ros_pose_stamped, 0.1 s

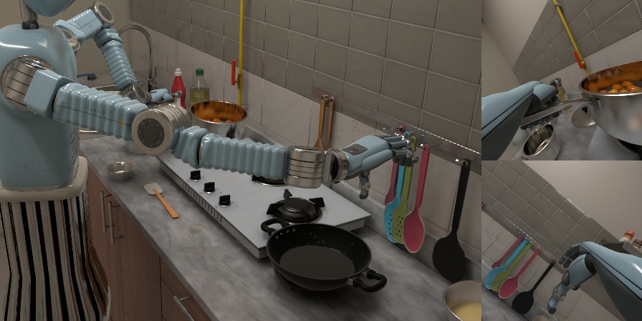R 753 -390 300, 45 21 -87, 78 37 50, 95, tips 16 34 126, 25 145 127, 6 145 127, -11 145 122, -28 148 106. L 358 495 148, 33 19 -93, -34 -89 -30, 0, tips 56 -137 65, 23 -72 84, 5 -74 78, -13 -71 69, -30 -69 60. Camera 283 -1386 779, 16 91 -39, 99 -16 3
right_pose: {position: {x: 0.7534, y: -0.3899, z: 0.2999}, orientation: {x: 0.517, y: 0.816, z: 0.219, w: 0.139}}
right_gripper: {position: 0.0947}
right_thumb: {thumb_x: 0.0162, thumb_y: 0.0338, thumb_z: 0.1265}
right_index: {index_x: 0.0249, index_y: 0.1449, index_z: 0.1272}
right_middle: {middle_x: 0.0063, middle_y: 0.1450, middle_z: 0.1271}
right_ring: {ring_x: -0.0110, ring_y: 0.1450, ring_z: 0.1225}
right_little: {little_x: -0.0277, little_y: 0.1479, little_z: 0.1062}
left_pose: {position: {x: 0.3576, y: 0.4949, z: 0.1480}, orientation: {x: -0.962, y: 0.193, z: -0.144, w: 0.128}}
left_gripper: {position: 0.0000}
left_thumb: {thumb_x: 0.0562, thumb_y: -0.1372, thumb_z: 0.0649}
left_index: {index_x: 0.0225, index_y: -0.0717, index_z: 0.0844}
left_middle: {middle_x: 0.0052, middle_y: -0.0737, middle_z: 0.0776}
left_ring: {ring_x: -0.0125, ring_y: -0.0707, ring_z: 0.0686}
left_little: {little_x: -0.0304, little_y: -0.0688, little_z: 0.0597}

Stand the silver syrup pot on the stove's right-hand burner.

right_pose: {position: {x: 0.7520, y: -0.3911, z: 0.3003}, orientation: {x: 0.517, y: 0.816, z: 0.220, w: 0.139}}
right_gripper: {position: 0.0945}
right_thumb: {thumb_x: 0.0162, thumb_y: 0.0332, thumb_z: 0.1266}
right_index: {index_x: 0.0248, index_y: 0.1455, index_z: 0.1273}
right_middle: {middle_x: 0.0063, middle_y: 0.1452, middle_z: 0.1270}
right_ring: {ring_x: -0.0110, ring_y: 0.1452, ring_z: 0.1224}
right_little: {little_x: -0.0276, little_y: 0.1479, little_z: 0.1062}
left_pose: {position: {x: 0.3591, y: 0.4909, z: 0.1542}, orientation: {x: -0.957, y: 0.185, z: -0.186, w: 0.126}}
left_thumb: {thumb_x: 0.0561, thumb_y: -0.1371, thumb_z: 0.0649}
left_index: {index_x: 0.0235, index_y: -0.0738, index_z: 0.0745}
left_middle: {middle_x: 0.0055, middle_y: -0.0756, middle_z: 0.0735}
left_ring: {ring_x: -0.0125, ring_y: -0.0709, ring_z: 0.0667}
left_little: {little_x: -0.0304, little_y: -0.0688, little_z: 0.0596}
